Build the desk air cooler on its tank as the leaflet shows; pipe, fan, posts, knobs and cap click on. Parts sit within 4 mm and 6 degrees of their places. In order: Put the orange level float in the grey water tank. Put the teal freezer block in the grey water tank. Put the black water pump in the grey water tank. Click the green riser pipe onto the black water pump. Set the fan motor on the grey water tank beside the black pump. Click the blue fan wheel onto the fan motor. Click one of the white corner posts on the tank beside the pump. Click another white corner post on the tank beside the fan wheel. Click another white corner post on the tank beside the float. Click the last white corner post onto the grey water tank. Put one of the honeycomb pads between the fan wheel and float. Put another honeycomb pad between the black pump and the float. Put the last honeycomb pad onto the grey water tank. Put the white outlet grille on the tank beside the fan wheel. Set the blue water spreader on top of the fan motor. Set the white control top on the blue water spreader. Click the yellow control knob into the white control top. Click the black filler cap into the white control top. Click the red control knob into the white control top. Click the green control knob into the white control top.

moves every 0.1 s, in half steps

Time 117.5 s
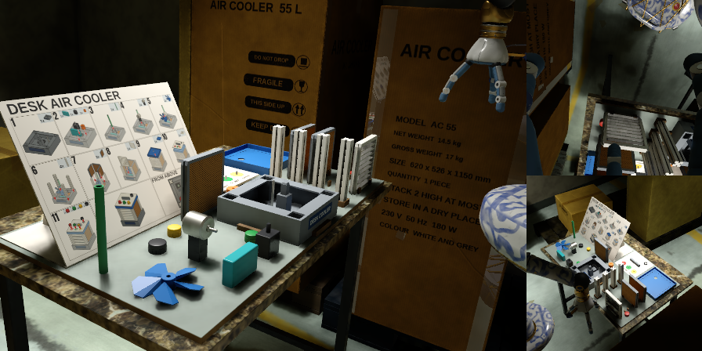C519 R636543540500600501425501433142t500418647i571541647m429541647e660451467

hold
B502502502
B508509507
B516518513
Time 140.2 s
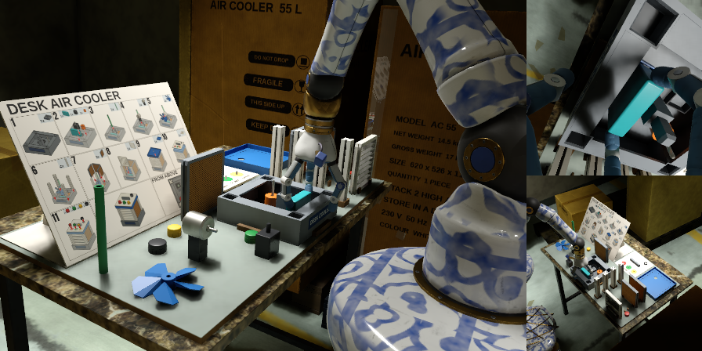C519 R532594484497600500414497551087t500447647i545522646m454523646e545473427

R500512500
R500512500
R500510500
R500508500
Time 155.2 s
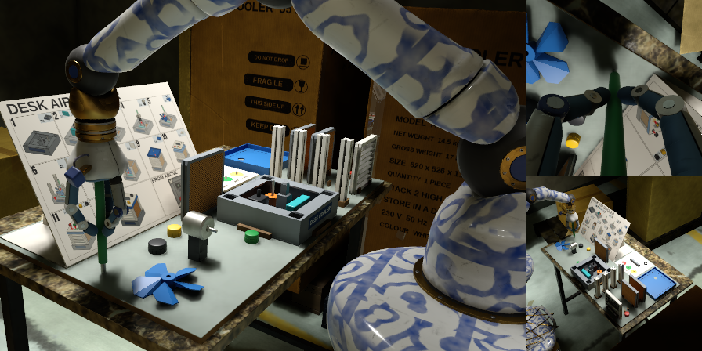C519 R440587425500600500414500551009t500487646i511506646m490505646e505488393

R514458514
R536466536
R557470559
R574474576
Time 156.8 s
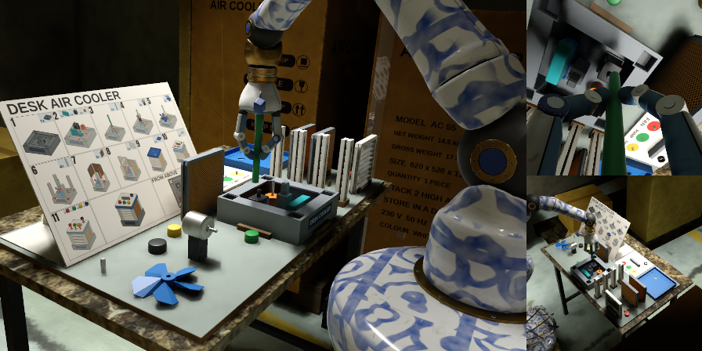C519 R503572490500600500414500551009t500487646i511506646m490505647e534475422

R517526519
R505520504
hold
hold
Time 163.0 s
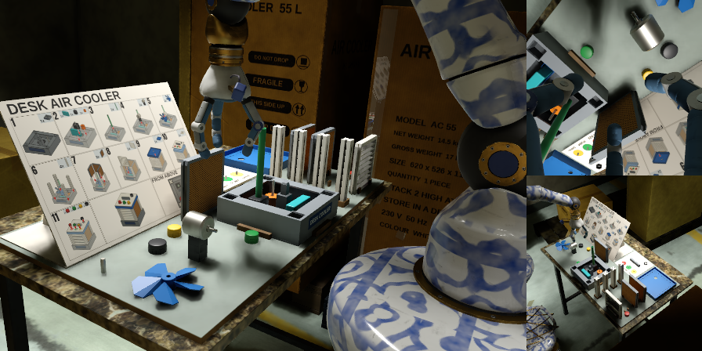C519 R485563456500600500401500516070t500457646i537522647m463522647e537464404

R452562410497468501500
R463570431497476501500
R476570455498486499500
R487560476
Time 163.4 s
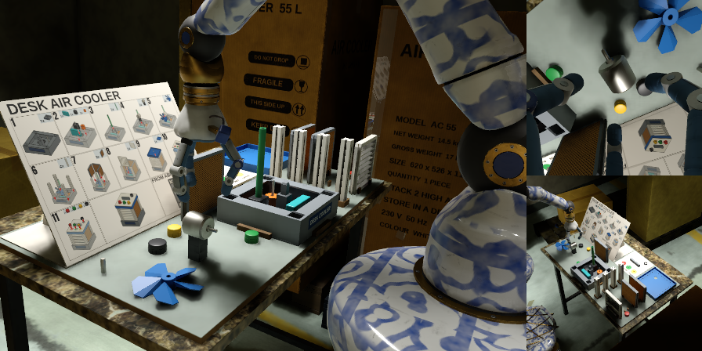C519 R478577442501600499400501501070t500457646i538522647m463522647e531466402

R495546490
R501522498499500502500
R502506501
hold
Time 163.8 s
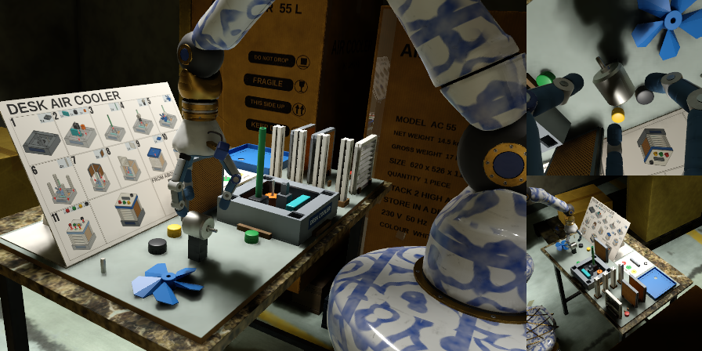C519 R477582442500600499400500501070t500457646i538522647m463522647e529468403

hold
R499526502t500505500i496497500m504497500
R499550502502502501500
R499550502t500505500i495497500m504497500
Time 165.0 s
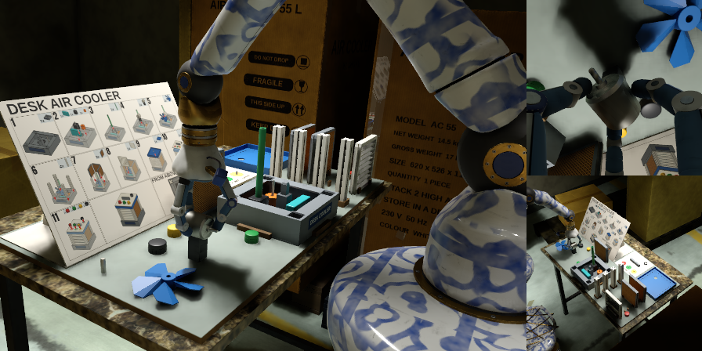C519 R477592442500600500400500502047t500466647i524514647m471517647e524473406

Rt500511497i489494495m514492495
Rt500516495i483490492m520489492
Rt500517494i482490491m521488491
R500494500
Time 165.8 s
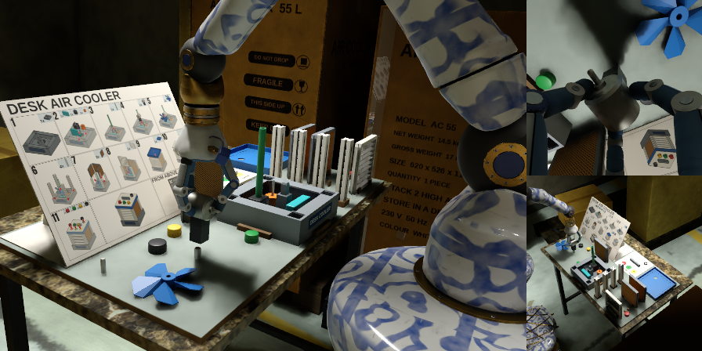C519 R478582443500600500400500502042t500469646i522513645m474516646e528469403

R535436543
R556438567502500501500
R569436580i484491493m518486492
R570436583503500499500
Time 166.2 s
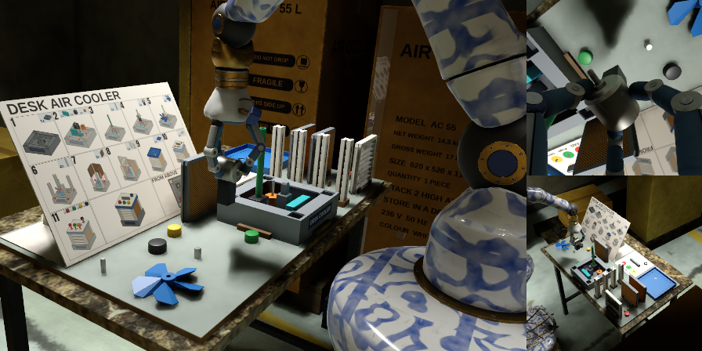C519 R490568458499600501400499501042t500469646i522513645m474516646e537464404

R569436585504500499500
R570438583
R572436584503498499500
R568440582503498499500
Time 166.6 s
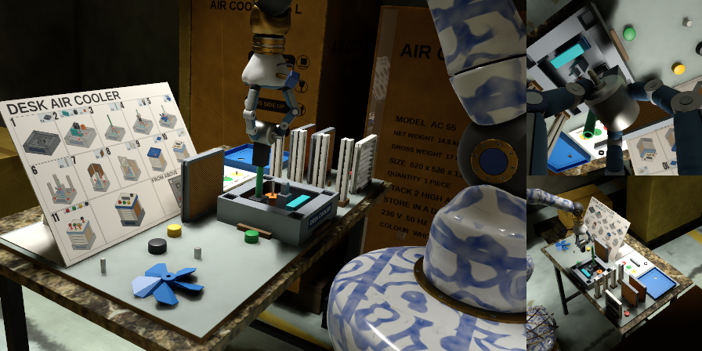C519 R506555476499600503400499500042t500469646i522513645m474516647e545462408

R562446576503500499500
R553462564
R541504551503500499500
R531548537
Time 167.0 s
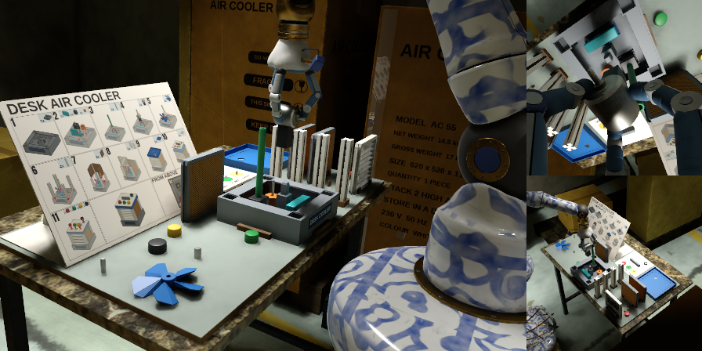C519 R516550488499600504400499500042t500469646i522513645m474516647e548463414

R518572521i485491493m519486491
R507576509
R501566503
R500546500
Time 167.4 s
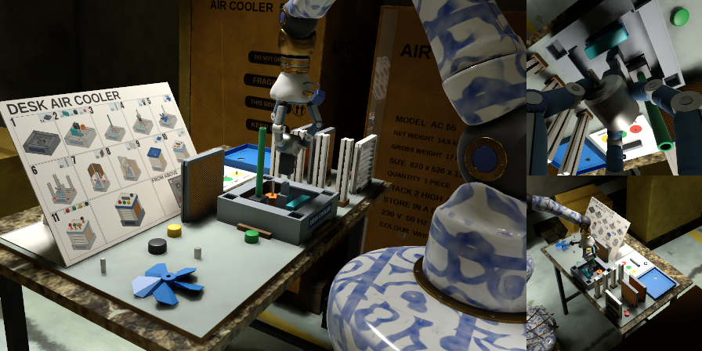C519 R519567492500600504400500500042t500469646i522513645m474516646e546468420

R501522498
R501506498
hold
hold
Ri485491494m518485491
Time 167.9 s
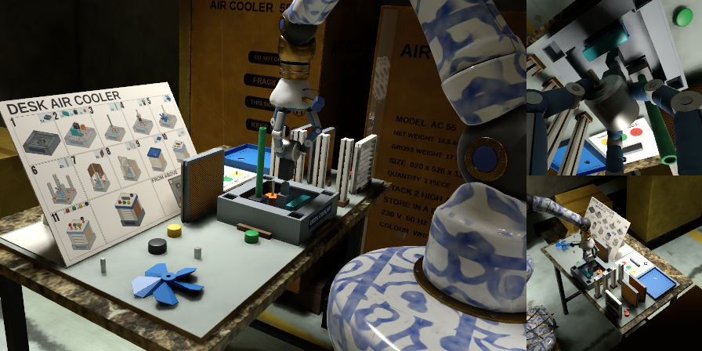C519 R519569492500600505400500500042t500469646i522513645m474516646e545468420

R499500497
R499504497503500499500
R498508499
R500508500
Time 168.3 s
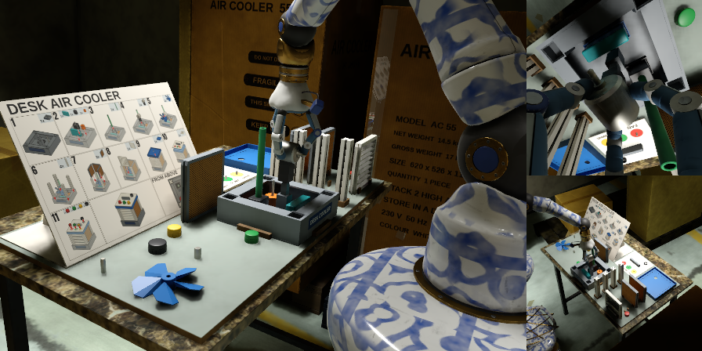C519 R518570491500600506400500500042t500469646i522513646m473516647e545468420

R500510500
R500510500
R501510498
R501508498
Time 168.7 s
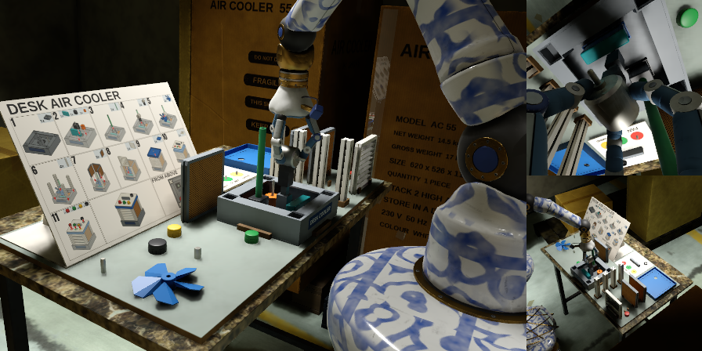C519 R518573491500600506400500500042t500469646i522513646m473516647e544469421

R500510500
R500510500
R500510500
R500510500
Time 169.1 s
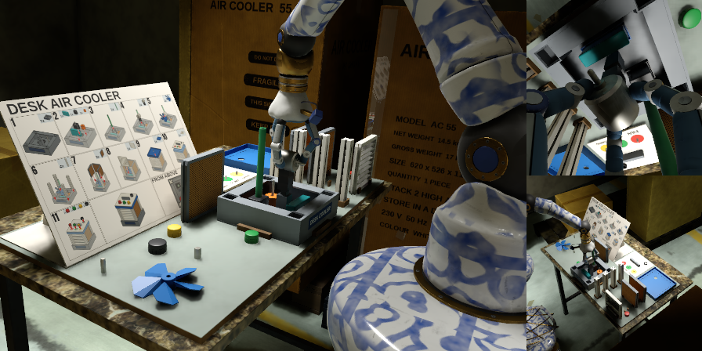C519 R518575491500600506400500500042t500469646i522513646m473516647e544470422

R500510500
R500510500
R500510500
R500510500
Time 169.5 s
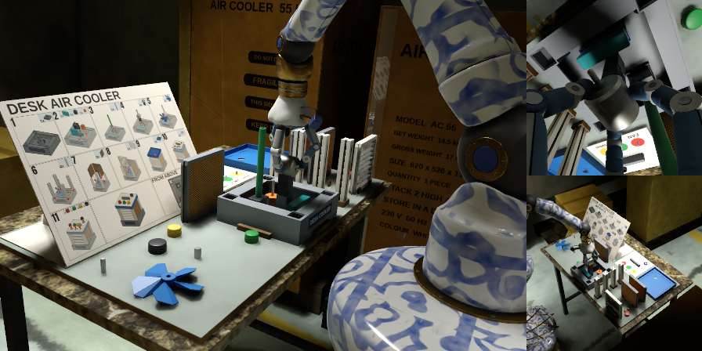C519 R518578491500600506400500501042t500469646i521513646m473516647e543471423

R500506500
R500498500i487491494m519485491
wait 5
R500500500t500513495i489493495m515488493
R500502500t500505499i496497499m506495498
Rt500499500i501500500m499500500
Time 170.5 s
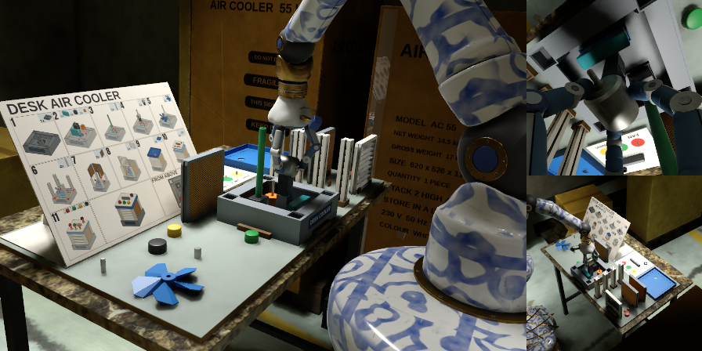C519 R518578491500600506400500500043t500468646i522513646m473516647e543471423

R500502500t500499500i501501500m499501500
Rt500499500i502501500m499501500
Rt500498500i502501500m499501500
Rt500495500i505503500m496502500
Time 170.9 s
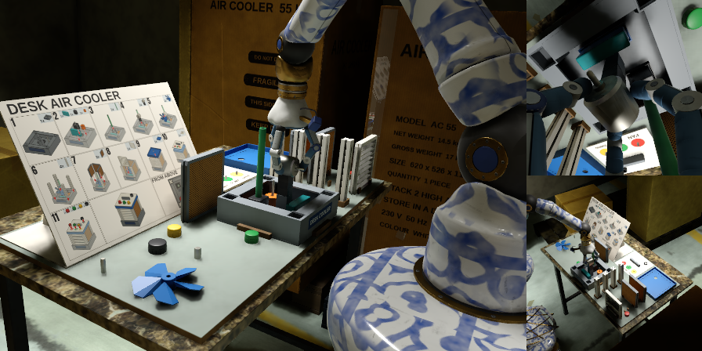C519 R518578491500600506400500500048t500466646i524514646m471517647e543471423

R500496500t500492500i510506500m494503500
R500480500t500495500i509505500
R500464500t500499500
R500458500i503502500
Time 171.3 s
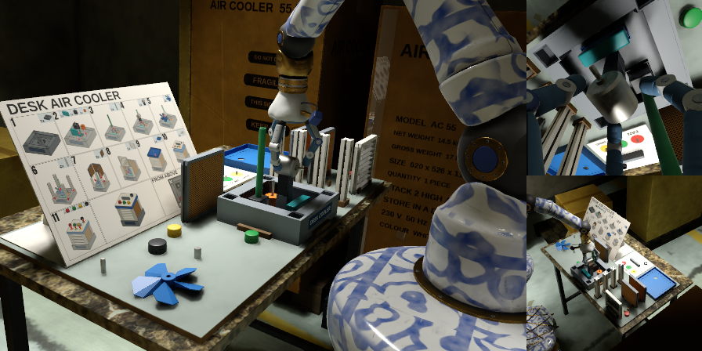C519 R518574491500600506400500500063t500459646i533519646m466520647e544470422

R500462500
R500476500
hold
hold
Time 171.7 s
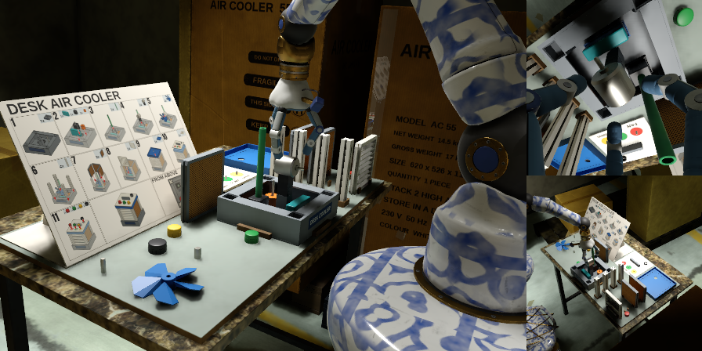C519 R518569491500600506400500500064t500460647i534520646m465520647e545468420

R500500500
R500494500t500503500i498499500m503498499
R499468497t500508500i493496500m508495499
R495440492498502499500t500501500i499499500m502498500
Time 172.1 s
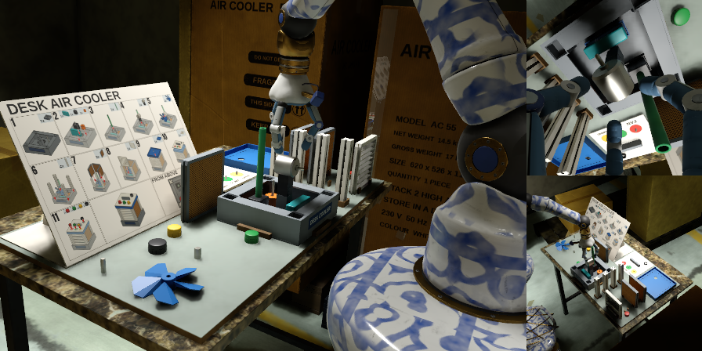C519 R518564491500600506400500501054t500465647i531518646m470518646e546467419

R484422475498510499500t500506498i492495498m508495498
R470424455500518500500t500504500i497498500m503499500
R451458431499530502500i497498501m503498501
R439500412497538501500t500503501i498499501m502499501
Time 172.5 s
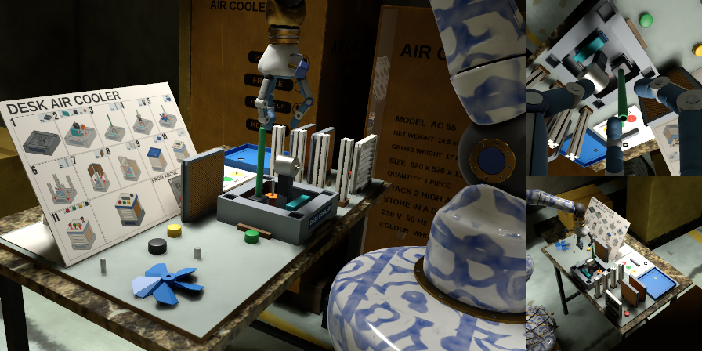C519 R510552479500600505402499518046t500469646i527516646m473516647e547462410

R436534406497542501500t500504499i495497499m505497499
R436552406497544503500t500510497i487492495m513492495
R437560409497546503500t500502500i498499500m502499500
R437562409497546503500t500497502i504502502m496502502
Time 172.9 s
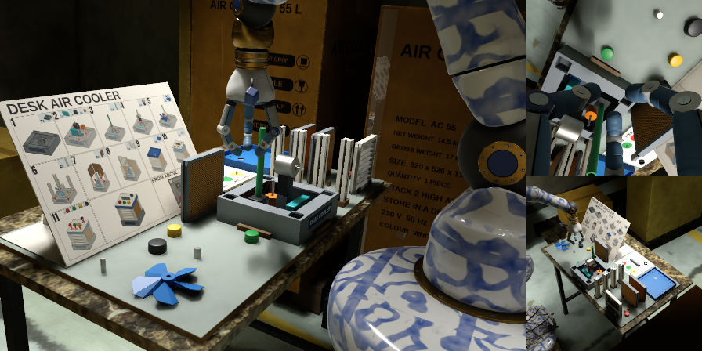C519 R496563459500600503413499549032t500475645i520512645m480511645e542461402

R437562409497546503500t500495502
R437562409497546501500
R437562409497544501500
R439562410497544503500
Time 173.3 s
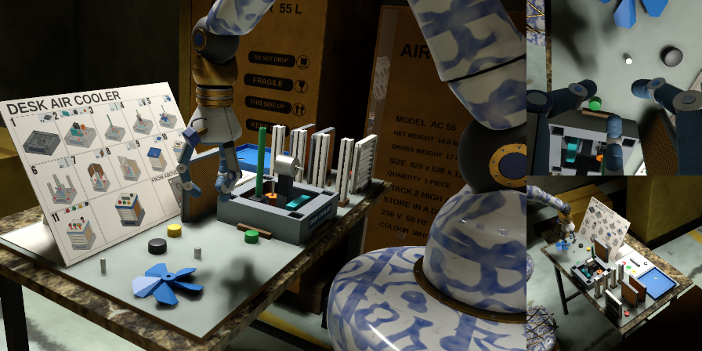C519 R482577439501600502435499576041t500471647i525514647m475514647e533464397

R439562410497544503500
R444562416497540501500e443530464
R450558428497530501500
R461552443499516502500
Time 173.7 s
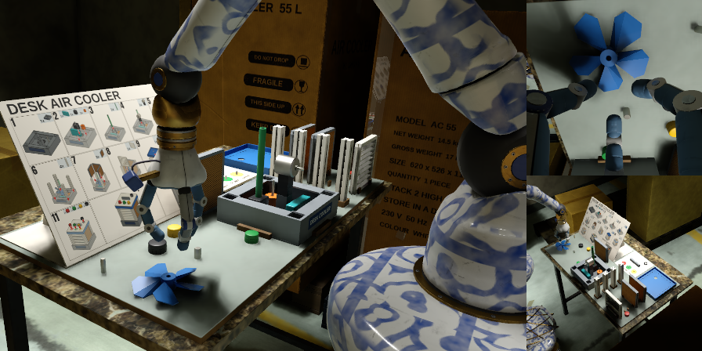C519 R470591421501600500457500590042t500471647i525514647m475514647e521470390

R477544464499506502500
R489536483
R496520494
R500506500
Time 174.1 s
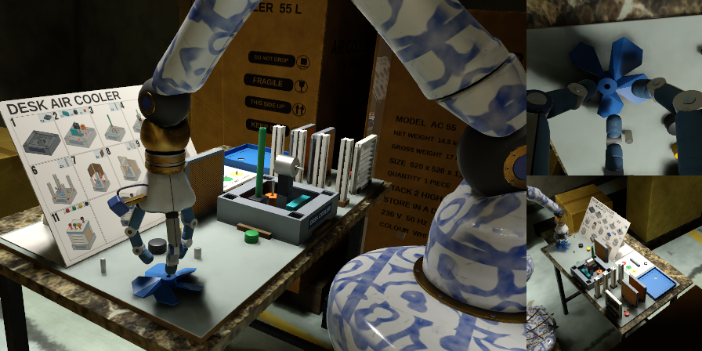C519 R468597418500600500458500591042t500471647i525514647m475514647e516474388

hold
hold
R500514500
R500528500
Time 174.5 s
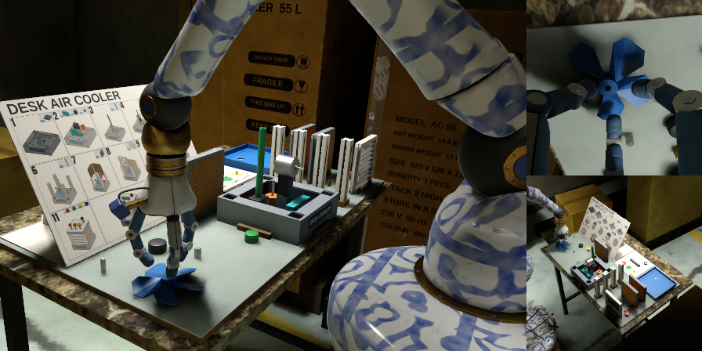C519 R468599418500600500458500591042t500471647i525514647m475514647e515475389

R500530500502500501500
R500520500
R500510500
hold
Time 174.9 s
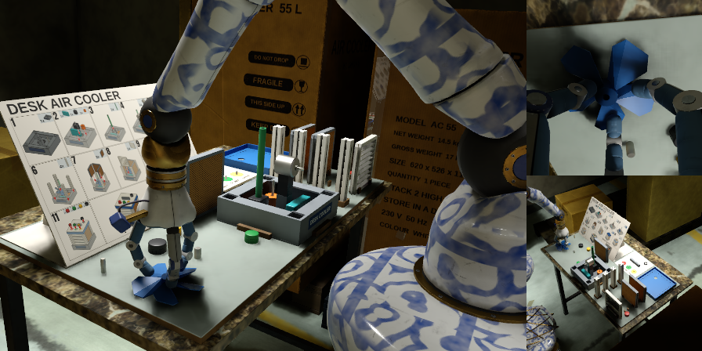C519 R468603418500600501458499591042t500471647i525514647m475514647e513477389

hold
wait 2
Rt500505500i495498500m505498500
hold
Rt500506500i495497500m505497500
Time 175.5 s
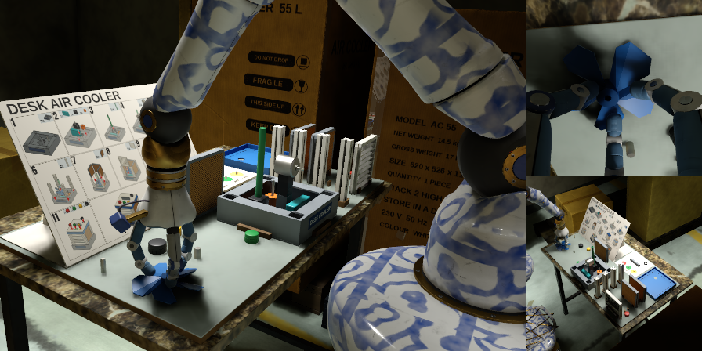C519 R468603418499600501458499591035t500474647i522513647m478513647e513477389

Rt500501500i495497500m505497500
R500502500i495497500m505497500
Ri495497500m505497500
Ri495497500m505497500
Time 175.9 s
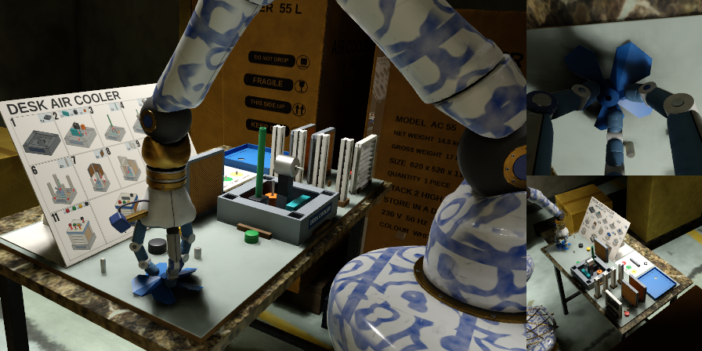C519 R468603418499600501458499591027t500474647i517510647m483511647e513477389

Ri495496499m505496499
Ri495496499m505496499
Ri495497500m505496500
Ri496497500
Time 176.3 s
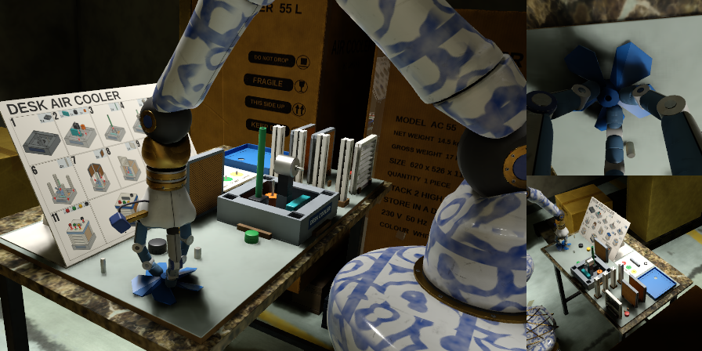C519 R468603418500600500458499591019t500474647i512507647m488507647e513477389

Rt500504499i498498499m502498499
Rt500509497i492495495m508495495
Rt500514494i487491490m514492490
R500502500t500511496i490493493m511493493
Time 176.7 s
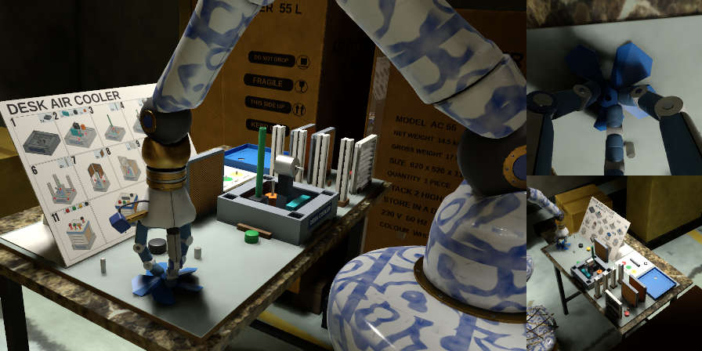C519 R468603418500600500458499591016t500476647i510507646m490506646e513477389

hold
hold
R500502500
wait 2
Rt500512495i488492493m512492492
Rt500513494i487491491m513491491
Rt500514494i486490491m514491490
Rm514491491
hold
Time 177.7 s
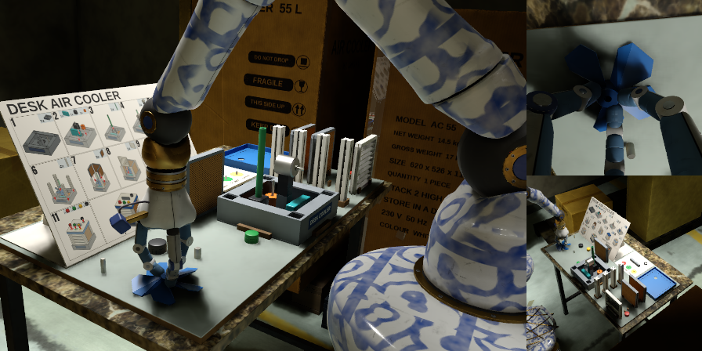C519 R468604418500600500458499591015t500476646i510507646m490506646e513478389

R505490504
R515474512
R533460531t500509497i492493495m509493495
R555454552499498502500
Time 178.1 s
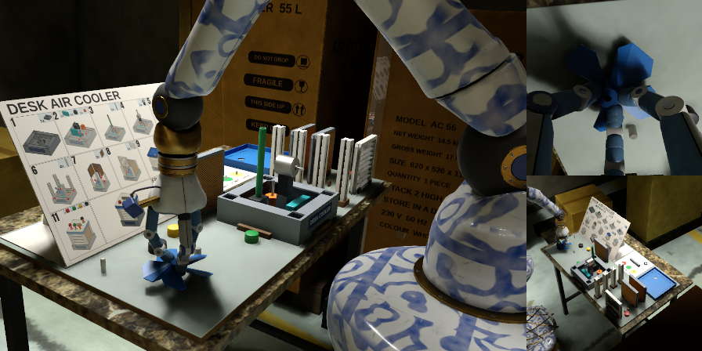C519 R473597423499600500457499590016t500476647i510507646m490506646e517474390

R573452569497496508500t500510496m509493494
R586448578493496512500
R593448583492496523500t500512495i490492494m511493493
R593448583490498533500t500513495i488491493m513492492
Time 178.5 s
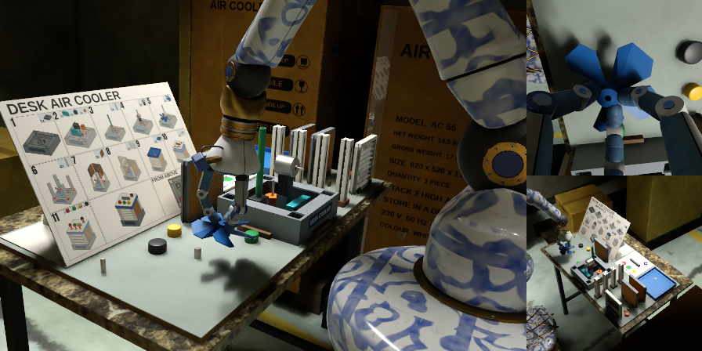C519 R491586440485599496455497589016t500476647i510507646m490506646e535464401

R591450582491498542500t500514494i487490491m514491491
R590452580495496549500
R586456574500498553500
R579462565507500556500
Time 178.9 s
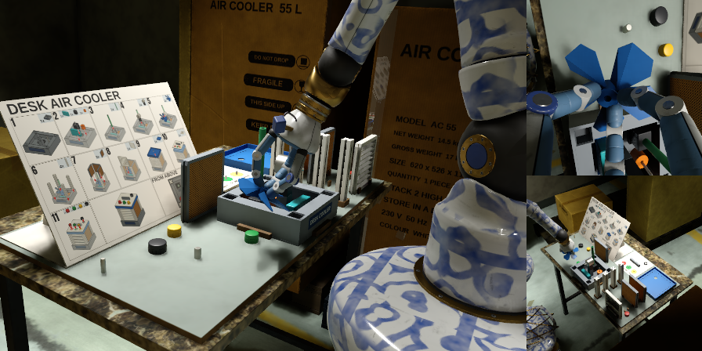C519 R510576456450587493458483589015t500476646i510506646m490506646e559459410

R569468557514502554500
R560472552522506551500
R553476547529508549500
R548480539535510545500
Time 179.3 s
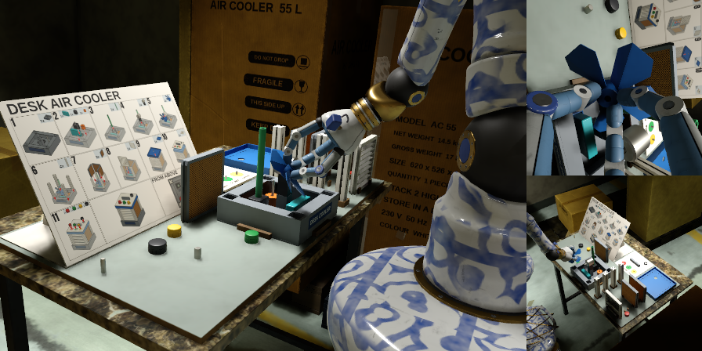C519 R522569467422562510474454585015t500476646i510506646m490506646e573460417

R545484535538514542500
R540488531539516540500
R536492530540516536500
R534494529543518533500
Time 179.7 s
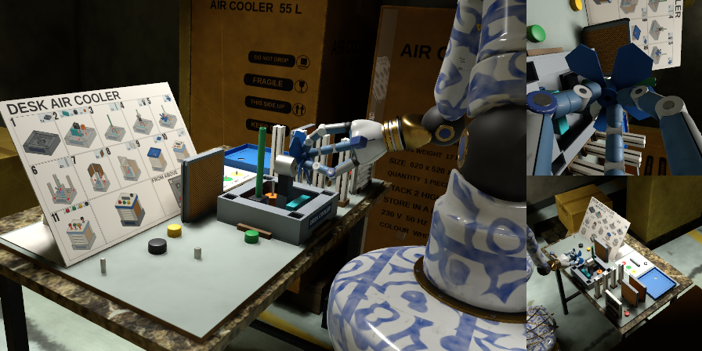C519 R530566474411532534500427568015t500476646i510506646m490506646e584467426

R532500529542518530500
R534506529540518530500
R531524526532516524500
R523552519522512515500t500513495i490490493m512491492
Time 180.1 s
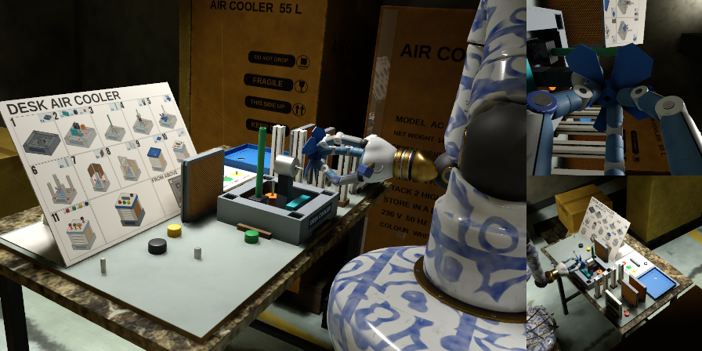C519 R537569481413504550522414546015t500476646i510506646m490506646e595483440

R506560513512506507500t500512495i491491494m510492493
R491546512t500510496i493492495m509493494
R486526508
Rm508493495
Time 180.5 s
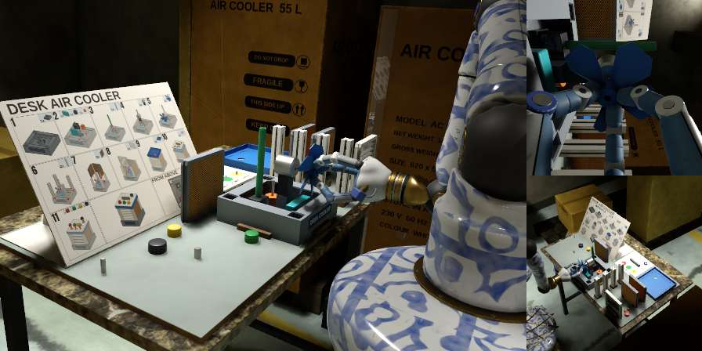C519 R536578483414500551525413542016t500475647i510506646m490506646e598496448

R498502499t500511496
hold
hold
R497498501498500499500
R497496503494498498500
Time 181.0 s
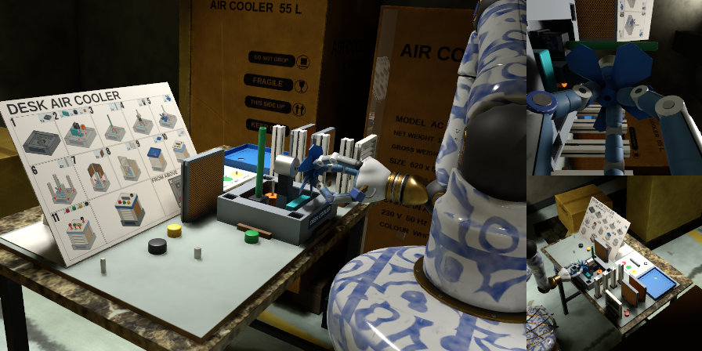C519 R536578483414501551524413542016t500475647i510506646m490506646e598496448

R494498504492498497500
R492498505
R489500507
R489500507
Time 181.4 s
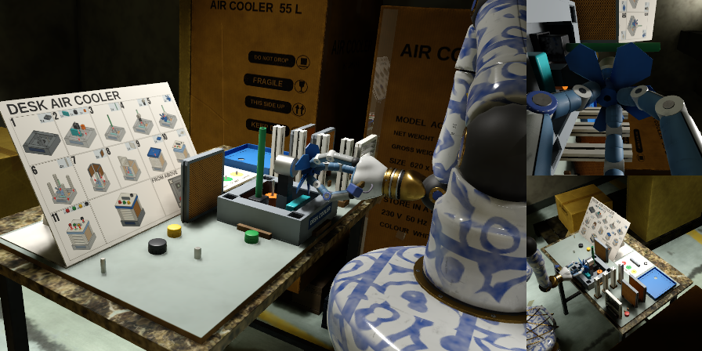C519 R534578484414504550523414546016t500475647i510506646m490506646e596494447

R490500505
R490500505
R490500505
R492500505
